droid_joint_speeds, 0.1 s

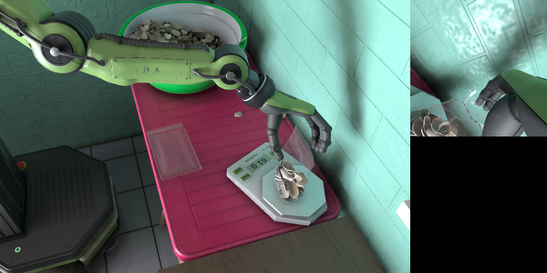R joints 41 25 43 -38 -16, 678 -502 868, 7 -51 -86, 99 -3 10, 61, tips 15 9 124, 21 85 125, 4 85 125, -13 86 121. Torso joints 743. Camera 365 -930 1460, 18 64 -74, 96 -29 -1

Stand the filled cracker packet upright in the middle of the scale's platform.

[-0.29, 0.10, 1.08, -0.78, 0.11, 0.36, 0.000, 0.000, 0.000, 0.000, 0.000, 0.000, 0.000, 0.000, 0.000, 0.000, 0.000, 0.000, -0.001]
